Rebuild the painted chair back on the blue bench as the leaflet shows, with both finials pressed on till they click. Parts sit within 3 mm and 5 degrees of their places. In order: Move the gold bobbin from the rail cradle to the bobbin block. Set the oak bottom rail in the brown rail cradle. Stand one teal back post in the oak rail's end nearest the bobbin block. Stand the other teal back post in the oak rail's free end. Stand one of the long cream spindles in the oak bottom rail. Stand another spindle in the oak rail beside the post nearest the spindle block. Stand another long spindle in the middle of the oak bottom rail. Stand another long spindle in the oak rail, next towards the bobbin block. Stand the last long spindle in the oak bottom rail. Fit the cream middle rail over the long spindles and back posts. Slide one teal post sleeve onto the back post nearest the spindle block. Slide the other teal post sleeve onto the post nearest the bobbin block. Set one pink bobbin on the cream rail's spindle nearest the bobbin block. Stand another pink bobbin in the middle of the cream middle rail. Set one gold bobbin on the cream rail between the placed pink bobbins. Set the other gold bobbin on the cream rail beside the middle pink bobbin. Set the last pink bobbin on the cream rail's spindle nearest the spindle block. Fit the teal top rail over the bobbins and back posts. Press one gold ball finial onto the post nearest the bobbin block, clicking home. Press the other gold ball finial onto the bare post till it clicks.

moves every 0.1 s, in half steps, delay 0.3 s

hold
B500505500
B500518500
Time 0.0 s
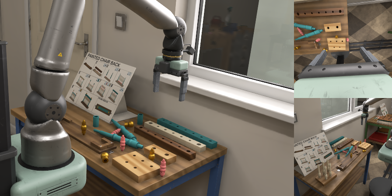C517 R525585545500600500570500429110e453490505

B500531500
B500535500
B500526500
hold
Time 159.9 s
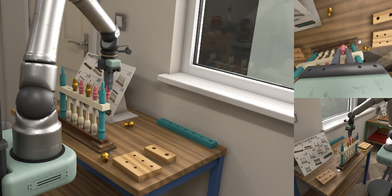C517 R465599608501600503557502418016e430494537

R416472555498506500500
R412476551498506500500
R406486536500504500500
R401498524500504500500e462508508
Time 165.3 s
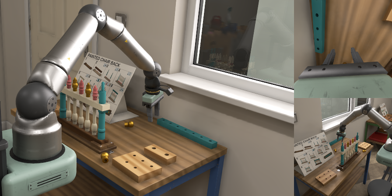C517 R521638625511598515448519417051e454526572

R605512522504522498500
R589506520502512498500
R565504517502504498500
R538504512502502498500
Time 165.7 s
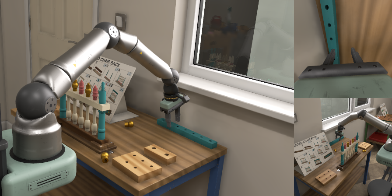C517 R545644628517597516431523432051e466541576

R516508505
R502506502
hold
hold
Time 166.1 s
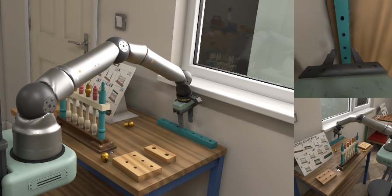C517 R557645630518597516428524435051e476554576

hold
R500508500
R500520500
R500532500
R500536502
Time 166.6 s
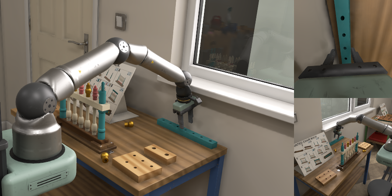C517 R557646631518597516428525435051e476554576

R500534500
R500524500
R498512500
hold
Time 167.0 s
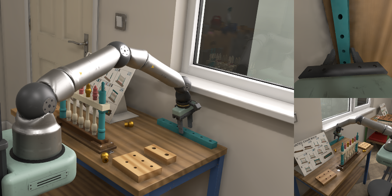C517 R557653631518597516428524435051e477558577

hold
R500500500500500500493
hold
hold
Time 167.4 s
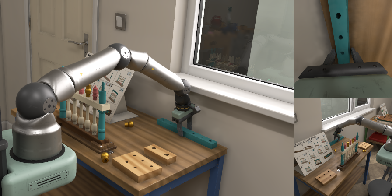C517 R557655631518597516428524435051e477560577

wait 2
R496502496498500502500
R492502492496500504500
R485504485494500508500
R479506479490500512500
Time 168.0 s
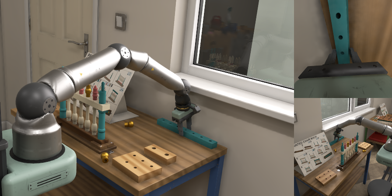C517 R557655631518597516428524435044e477560577

R475506475487500514500
R473506475487500514500
R471506475487500514500
R475506477488500512500
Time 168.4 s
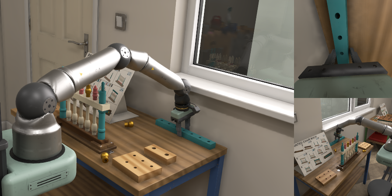C517 R554656628513599512427517434045e477560577

R483504483492500510500
R488502490496500508500
hold
R498500498498500500500
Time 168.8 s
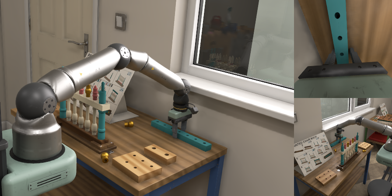C517 R548657623503600503426504433045e477560577

hold
R500500502500500500460
R500500500500500500460
R500500500500500500460
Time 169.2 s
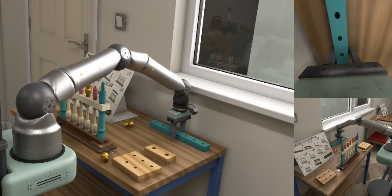C517 R547657621500600500426500433045e477560577

R500500500500500500490
R502496500500500500490
R502490500500500500490
R498478500
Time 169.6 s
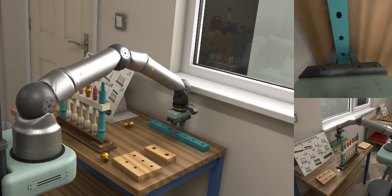C517 R546657621500600500426500433038e477560577

R494466500
R480452499
R458438496e454434504
R436432493e438420504
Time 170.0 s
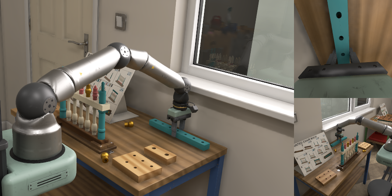C517 R546654621500600500426500433038e477559577

R422436491500498500500e430416497
R416440491
R414440493500498500500
R414442495
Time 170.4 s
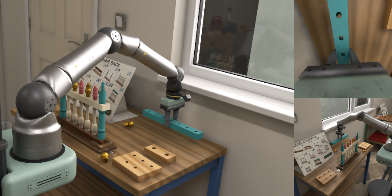C517 R536641620500600500426501433038e468546577

R414442495
R414440495500498500500
R414438495
R416436495
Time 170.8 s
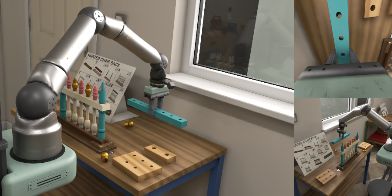C517 R517629619501600501427501432038e452528574

R418436495
R418436497500498500500
R420436497
R418436497
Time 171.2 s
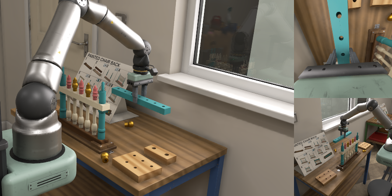C517 R498615618501600501427502431038e438515567

R418436495
R416438495498498502500
R416440493
R414444493
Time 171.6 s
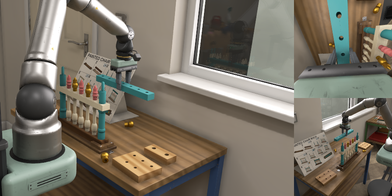C517 R480601617501600501428502431038e426505556

R410448488
R408456486
R407466484
R417482485498500502500
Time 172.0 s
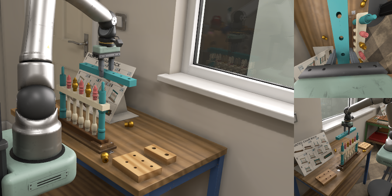C517 R461588615501600501429501430038e419497544

R436500487
R460512492
R482512497
R496508498
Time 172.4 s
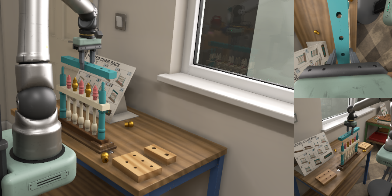C517 R442582612500600500428500430038e416493532

hold
hold
hold
R500506502
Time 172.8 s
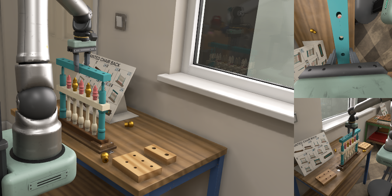C517 R439585611500600500429500430038e415492531

R500512502e490502508
R500514500
R500514500
R500518500
R500520500
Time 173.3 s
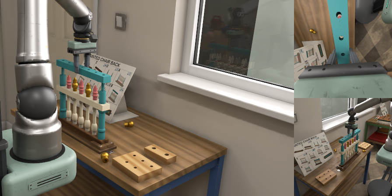C517 R439587611500600500428500430038e414493532

R500520500
R500520500
R500518500
R500516500
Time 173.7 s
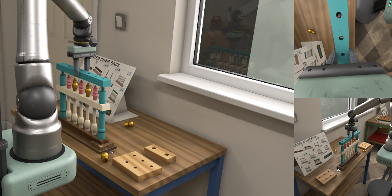C517 R439591611500600500429500430038e413493534

R500512500
R500510500
R500506500
R500504500
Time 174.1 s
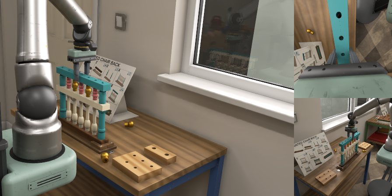C517 R439595611500600500429500430038e412494536

hold
hold
R500502500500500500510
R500502500500500500508
hold
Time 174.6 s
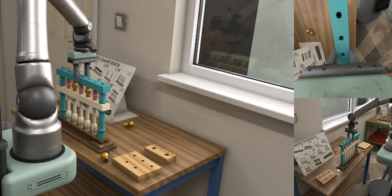C517 R439596611500600500429500430038e412495536

hold
R500494500
R500486500
R500470498
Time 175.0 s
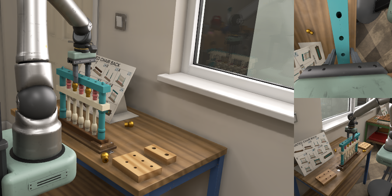C517 R439597611500600500429500430046e412495536

R502452498
R511440484500502502497
R528434459502508504500
R543442436502514506500
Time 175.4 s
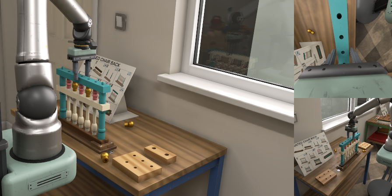C517 R439592611500600500429500430046e413494535

R553462422502516508500
R559486418502518510500
R561504416504520510500
R561522418504520510500
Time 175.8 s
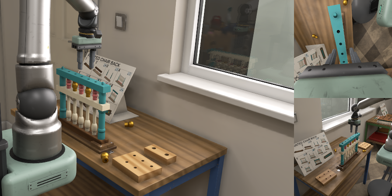C517 R445579601497600501424498435043e420489522

R557536420504518510500
R555550426504520510500
R551560430502522510500e512502488
R545570438502522510500
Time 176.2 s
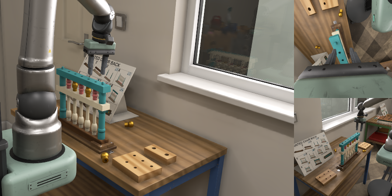C517 R459581583489599506415494447043e430487505

R540578444502522510500
R534586449500524508500
R528594457498522506500
R519600465498516502500
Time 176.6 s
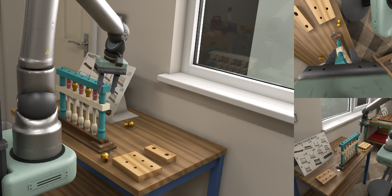C517 R469595568482598510409487461043e432487502

R511604474496508500500
R501604482496504500500
R490606494498504500500
R484598501498504498500
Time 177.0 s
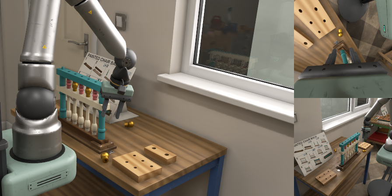C517 R474616559480597512405483475043e429491528

R482580507
R484556509e520536547
R492532506
R498514504
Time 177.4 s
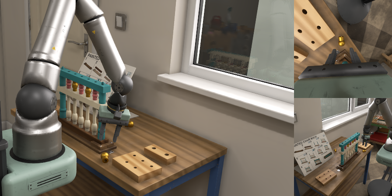C517 R472639557480598510404483478043e437502550

hold
hold
hold
R500510500
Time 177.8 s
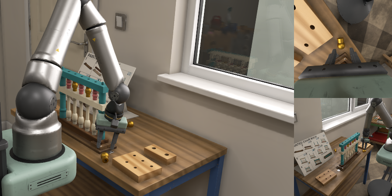C517 R471645559481598510404483478043e441507557

R500522500
R500534500
R498542500
R500538500
R502526500
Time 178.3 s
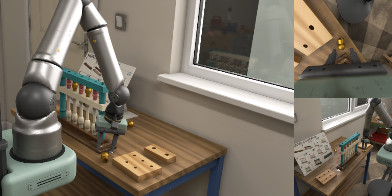C517 R471648559481598510404483478043e442509559

R500514500
R500504500500500500460
R500500500500500500460
R500500500500500500460
